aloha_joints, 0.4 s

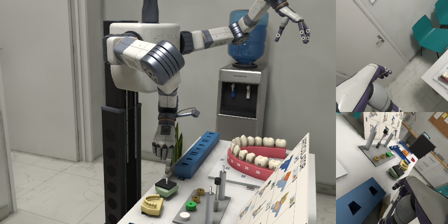R joints 92 28 -142 139 -130 96 4, 312 -234 38, 2 -3 -100, 48 -88 3, 54, tips 15 -1 124, 15 94 126, 6 43 74, -10 40 66, -22 39 60. L joints 104 68 -66 102 -98 94 -147, 525 361 455, 0 0 -100, -100 0 0, 96, tips 15 12 123, 21 -106 124, 4 -106 125, -13 -107 122, -28 -104 102. Torso joints 701. Base. Camera 915 -1135 534, -54 80 -27, 83 56 2
[1.816, 1.178, -1.154, 1.786, -1.708, 1.646, -2.570, 1.00, 0.015, 0.012, 0.123, 0.021, -0.106, 0.124, 0.004, -0.106, 0.125, -0.013, -0.107, 0.122, -0.028, -0.104, 0.102, 1.597, 0.485, -2.486, 2.418, -2.268, 1.678, 0.068, 0.56, 0.015, -0.001, 0.124, 0.015, 0.094, 0.126, 0.006, 0.043, 0.074, -0.010, 0.040, 0.066, -0.022, 0.039, 0.060, 0.701, 0.000, 0.000, 0.000]

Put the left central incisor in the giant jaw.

[1.816, 1.177, -1.154, 1.786, -1.708, 1.647, -2.569, 1.00, 0.015, 0.012, 0.123, 0.021, -0.106, 0.124, 0.004, -0.106, 0.125, -0.013, -0.107, 0.122, -0.028, -0.104, 0.102, 1.528, 0.459, -2.511, 2.357, -2.318, 1.667, 0.088, 0.46, 0.015, 0.007, 0.124, 0.015, 0.087, 0.126, 0.006, 0.043, 0.074, -0.010, 0.040, 0.066, -0.021, 0.040, 0.060, 0.701, 0.000, 0.000, 0.000]
